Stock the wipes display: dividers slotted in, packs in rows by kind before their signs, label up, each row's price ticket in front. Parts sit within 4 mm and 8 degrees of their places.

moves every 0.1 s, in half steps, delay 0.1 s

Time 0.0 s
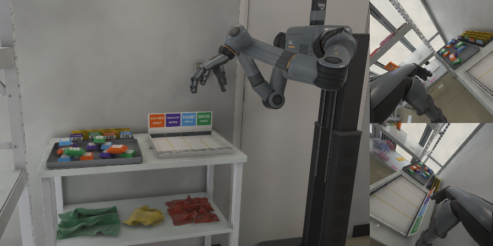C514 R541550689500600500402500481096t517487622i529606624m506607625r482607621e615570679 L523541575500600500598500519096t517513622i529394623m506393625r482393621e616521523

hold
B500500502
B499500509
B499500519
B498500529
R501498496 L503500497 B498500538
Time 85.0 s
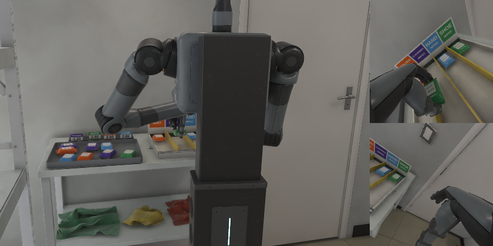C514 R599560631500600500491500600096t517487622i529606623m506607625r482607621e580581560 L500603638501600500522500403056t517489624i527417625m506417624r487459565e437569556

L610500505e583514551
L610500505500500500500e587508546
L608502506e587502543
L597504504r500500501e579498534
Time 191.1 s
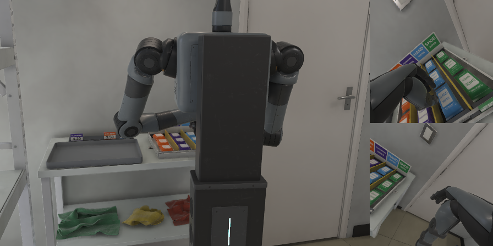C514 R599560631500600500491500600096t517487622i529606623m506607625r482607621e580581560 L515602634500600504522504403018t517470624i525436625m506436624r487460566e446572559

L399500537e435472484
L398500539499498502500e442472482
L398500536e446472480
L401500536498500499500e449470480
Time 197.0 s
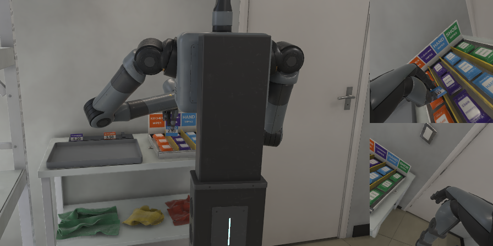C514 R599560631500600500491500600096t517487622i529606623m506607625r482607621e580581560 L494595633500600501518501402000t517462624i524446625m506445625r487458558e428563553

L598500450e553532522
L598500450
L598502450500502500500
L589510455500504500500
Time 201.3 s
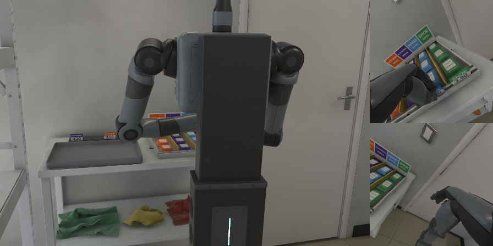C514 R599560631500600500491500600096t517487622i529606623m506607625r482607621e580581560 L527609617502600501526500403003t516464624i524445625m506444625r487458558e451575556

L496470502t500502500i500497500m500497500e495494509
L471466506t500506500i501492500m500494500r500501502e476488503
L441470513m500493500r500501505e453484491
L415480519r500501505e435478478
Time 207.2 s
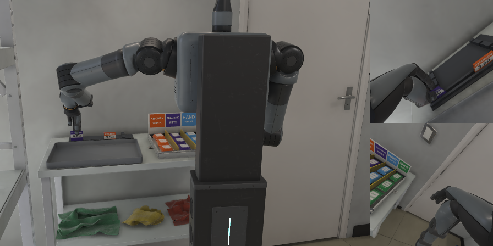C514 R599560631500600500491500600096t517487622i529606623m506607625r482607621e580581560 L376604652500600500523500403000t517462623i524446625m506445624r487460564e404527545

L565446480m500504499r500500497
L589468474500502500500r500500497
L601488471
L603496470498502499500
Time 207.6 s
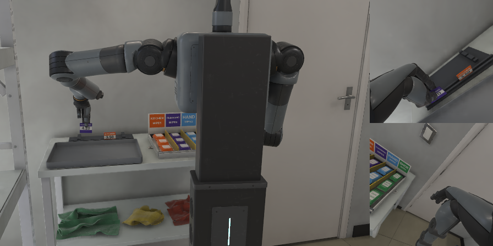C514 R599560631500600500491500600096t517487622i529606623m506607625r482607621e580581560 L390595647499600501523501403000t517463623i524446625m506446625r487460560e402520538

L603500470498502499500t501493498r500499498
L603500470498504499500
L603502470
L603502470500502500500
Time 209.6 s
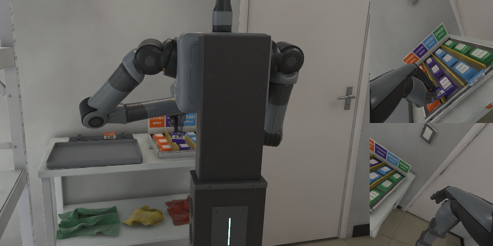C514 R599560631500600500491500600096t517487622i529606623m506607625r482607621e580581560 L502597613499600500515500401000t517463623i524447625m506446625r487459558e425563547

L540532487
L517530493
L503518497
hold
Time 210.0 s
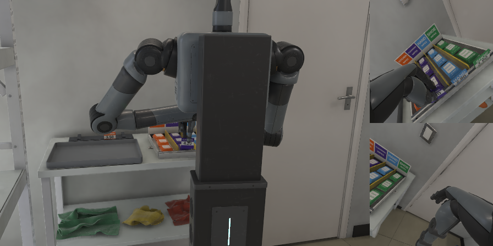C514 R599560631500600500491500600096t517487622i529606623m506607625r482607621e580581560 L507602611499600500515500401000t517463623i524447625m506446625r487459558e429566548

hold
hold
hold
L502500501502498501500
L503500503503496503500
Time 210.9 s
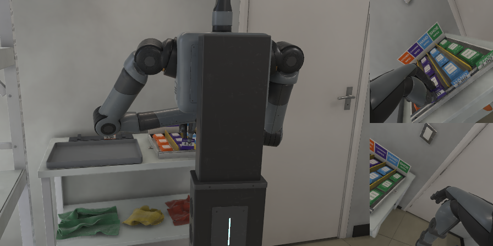C514 R599560631500600500491500600096t517487622i529606623m506607625r482607621e580581560 L508603612496600502522503403000t517463623i524447625m506446625r487459558e434569550

L502504501i500505498m500502499r500499500
L500506500502498501500
L499510502
L500510503
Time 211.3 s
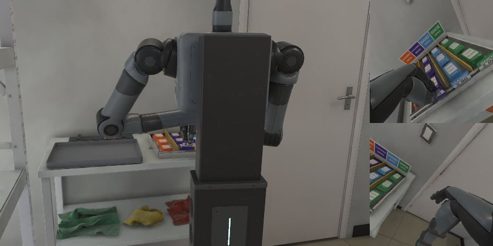C514 R599560631500600500491500600096t517487622i529606623m506607625r482607621e580581560 L508604612494600503524504403000t517463623i524447625m506446625r487458558e435569550

L500510503
L500510500500500497500
L498510499501500496500
L496510499501500496500
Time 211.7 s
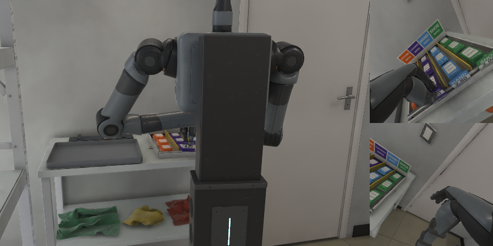C514 R599560631500600500491500600096t517487622i529606623m506607625r482607621e580581560 L508606613496600503525504403000t517463623i524447625m506446625r487458558e434569549

L496512499502500494500
L493512499503500490500
L494510498502500489500
L496508499501500493500
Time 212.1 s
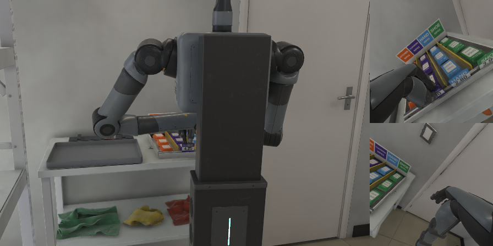C514 R599560631500600500491500600096t517487622i529606623m506607625r482607621e580581560 L507609613502600505525504403000t517463623i524447625m506446625r487458558e431568545

L500506500
hold
hold
L500502500
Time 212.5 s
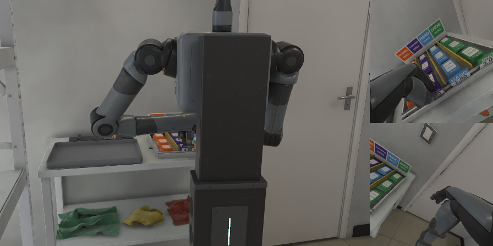C514 R599560631500600500491500600096t517487622i529606623m506607625r482607621e580581560 L507609613503600505525504403000t517463623i524447625m506446625r487458558e431568545

hold
hold
Lt501494499
L500498500t501497499i500502499m500501499e495496506
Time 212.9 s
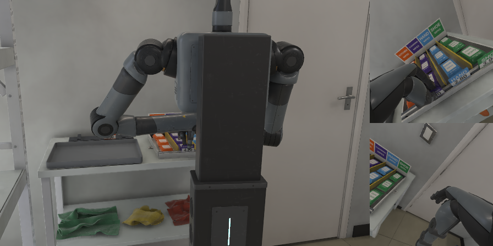C514 R599560631500600500491500600096t517487622i529606623m506607625r482607621e580581560 L507610613503600505525504403000t517463623i524447625m506446625r487458558e431568545

Lt500500499i500499500m500499500
L500496500t500501500
L500492500t500502500i500498500m500498500
L500480500t500502500i500498500m500498500
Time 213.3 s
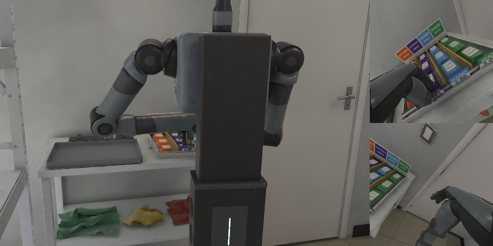C514 R599560631500600500491500600096t517487622i529606623m506607625r482607621e580581560 L507609613503600505525504403003t517464624i524445625m506444625r487458558e431568545

L495468503t500503500i500497500m500496500
L467466517t500506500i501491500m500493500r500501503
L439472532t500504500r500501505
L414484542r500501505e443450490
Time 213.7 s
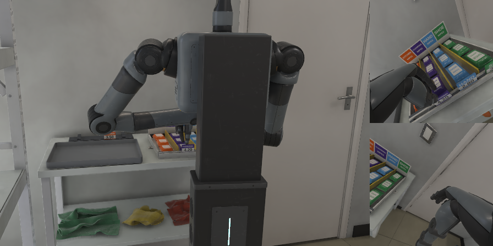C514 R600560631500600500491500600096t517487622i529606623m506607625r482607621e580581560 L503603615503600505525504403013t517469624i525440625m506439624r487459560e429566546

L403494548499500502500i500498500r500501505
L399498550499502502500r500501504
L399500550499502502500
L400500549499500502500e459442489
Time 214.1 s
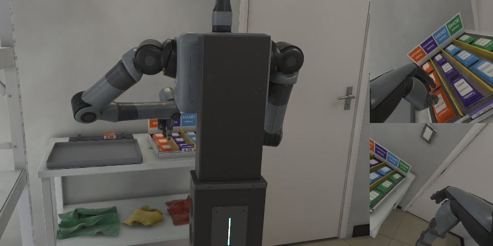C514 R599560631500600500491500600096t517487622i529606623m506607625r482607621e580581560 L479602627503600504524503403017t517470623i525436625m506437625r487460566e414552542

L402500550499500502500e466444494
L400498551499500502500e471448496
L399500550499500502500e476452498
L399500550499500502500
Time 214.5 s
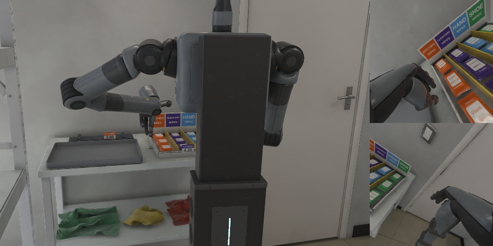C514 R599560631500600500491500600096t517487622i529606623m506607625r482607621e580581560 L461602637502600502524502403017t517470623i525436625m506437625r487460566e409543541

L399500550499500502500
L399498550499500502500
L399498550499500502500
L399500550499500502500
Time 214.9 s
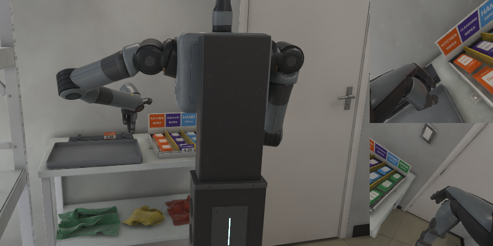C514 R599560631500600500491500600096t517487622i529606623m506607625r482607621e580581560 L436602649501600501523500403017t517470623i525436625m506437625r487460566e405534543

L402500550
L411500545500500503500
L425500538
L445498527
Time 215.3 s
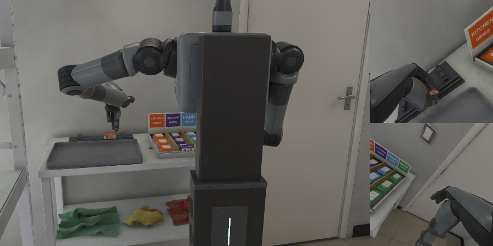C514 R599560631500600500491500600096t517487622i529606623m506607625r482607621e580581560 L417602659500600500523500403017t517470623i525436625m506437625r487460566e406532548

L466498515500500500500e501494514
L483500507e499492507
hold
hold
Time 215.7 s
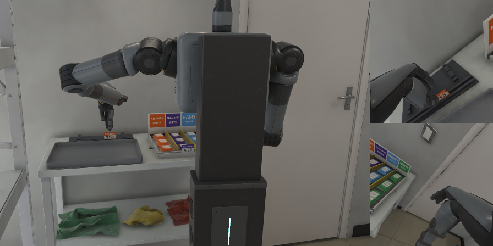C514 R599560631500600500491500600096t517487622i529606623m506607625r482607621e580581560 L412602661500600500523500403017t517470623i525436625m506437625r487460566e406531550

hold
hold
L500514500
L500528500
L501532498
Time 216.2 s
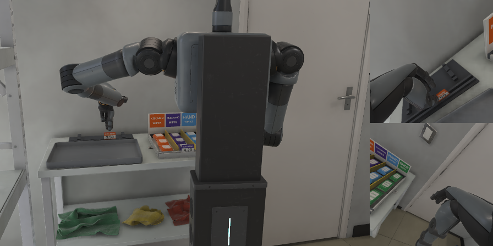C514 R599560631500600500491500600096t517487622i529606623m506607625r482607621e580581560 L412604661500600500523500403017t517470623i525436625m506437625r487460566e406531550

L503528500
L500522500
L500518500
L500510500
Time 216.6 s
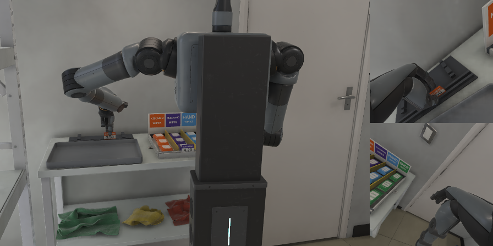C514 R599560631500600500491500600096t517487622i529606623m506607625r482607621e580581560 L412610661500600500523500403017t517470623i525436625m506437625r487460566e407535551

hold
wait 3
Lt500495500i499506500m500505500
hold
Li499507499m500505500
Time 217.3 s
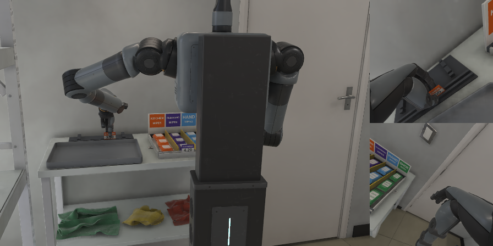C514 R599560631500600500491500600096t517487622i529606623m506607625r482607621e580581560 L412611661500600500523500403016t517469623i525437625m506437625r487460566e408536551

Lt500496500i499507499m500505500
Lt500496500i499506500m500505500
Lt500496500m500505500
Lt500499500i500501500m500501500
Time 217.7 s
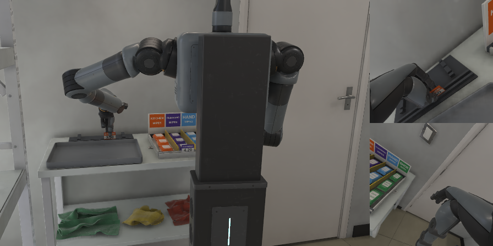C514 R599560631500600500491500600096t517487622i529606623m506607625r482607621e580581560 L412610661500600500523500403003t517464624i524445625m506444625r487460566e408536551

Lt501495498i500502498m500501498r500500499
Lt501493497i500503498m500502498r500500497
Lt501492498i500504499m500504499
L500490500t501494498i500505499r500500497
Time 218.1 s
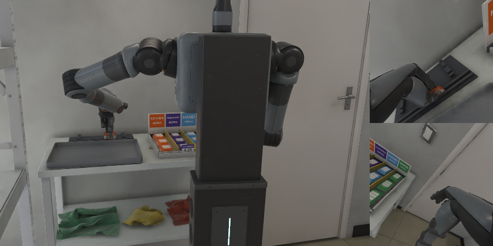C514 R599560631500600500491500600096t517487622i529606623m506607625r482607621e580581560 L412610661500600500523500403001t517463623i524446624m506445624r487460565e408536551

L500470500r500500497
L513452490r500500497
L538444475
L562454456t501493498r500499498
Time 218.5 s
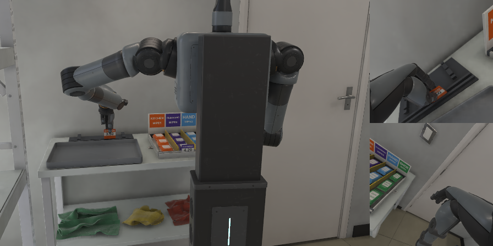C514 R599560631500600500491500600096t517487622i529606623m506607625r482607621e580581560 L413605661500600500523500403000t517463623i524447625m506446625r487460561e406533550

L579472442500502500500
L590490435500504500500
L593498435r500499498e495492472
L593500435498504499500
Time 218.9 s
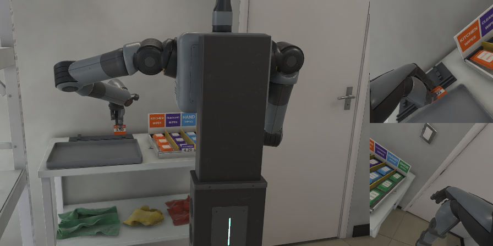C514 R599560631500600500491500600096t517487622i529606623m506607625r482607621e580581560 L429598649500600501522501402000t517463623i524447625m506446625r487459559e403528541

L592502434
L592502434498504499500
L594500433500504500500
L594500433500504500500
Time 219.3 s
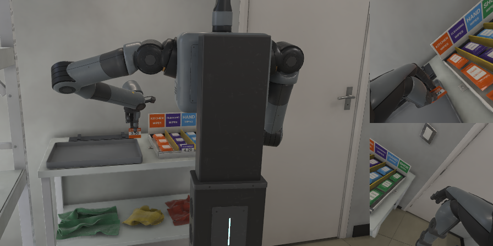C514 R599560631500600500491500600096t517487622i529606623m506607625r482607621e580581560 L449598635500600500520500402000t517463623i524447625m506446625r487458558e403529536

L592500434498504499500
L592502434497504500500e514540499
L592502436
L586504440500504500500
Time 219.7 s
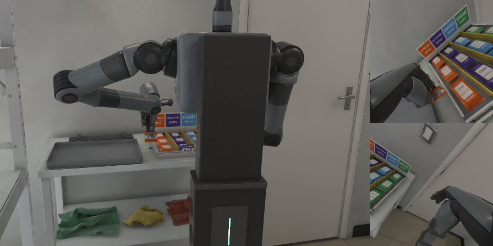C514 R599560631500600500491500600096t517487622i529606623m506607625r482607621e580581560 L468598620500600500517500401000t517463623i524447625m506446625r487458558e406537534

L577508445
L558514457
L535520475498500499500
L518520489
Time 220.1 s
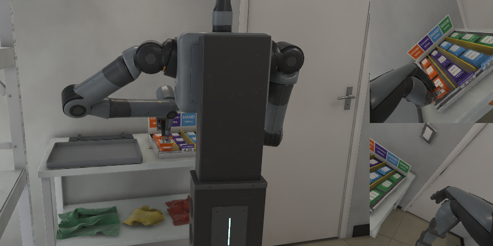C514 R599560631500600500491500600096t517487622i529606623m506607625r482607621e580581560 L485600608499600501515501401000t517463623i524447625m506446625r487458558e412549534

hold
hold
hold
hold
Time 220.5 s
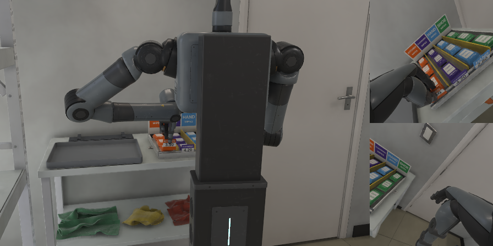C514 R599560631500600500491500600096t517487622i529606623m506607625r482607621e580581560 L487602607500600500515500401000t517463623i524447625m506446625r487458558e413552534

hold
L500502500500498503500
L503502500500496506500
L504502501502494507500
L504502501501492508500
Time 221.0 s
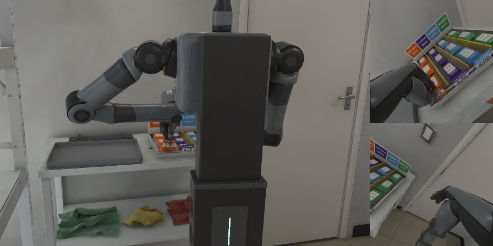C514 R599560631500600500491500600096t517487622i529606623m506607625r482607621e580581560 L487602607497600500517501402000t517463623i524447625m506446625r487458558e414553534

L504502501501492508500
L504502501502494507500
L502504501
L500508500
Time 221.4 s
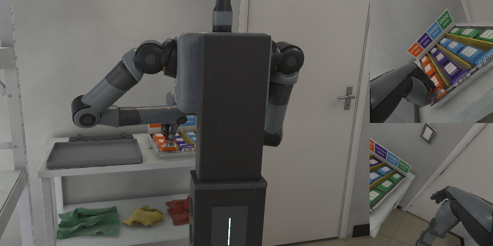C514 R599560631500600500491500600096t517487622i529606623m506607625r482607621e580581560 L488603607492600501522503403000t517463623i524447625m506446625r487458558e418557537

L500510500e498496506
L500510503e499498507
L499508504
L499510502
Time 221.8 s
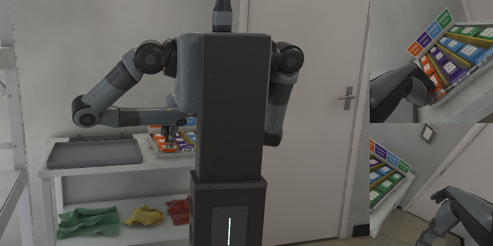C514 R599560631500600500491500600096t517487622i529606623m506607625r482607621e580581560 L488605608492600501522503403000t517463623i524447625m506446625r487458558e418557537

L498510499500500497500
L497510497501500496500t500494498
L496510499502500491500
L494512498503500490500
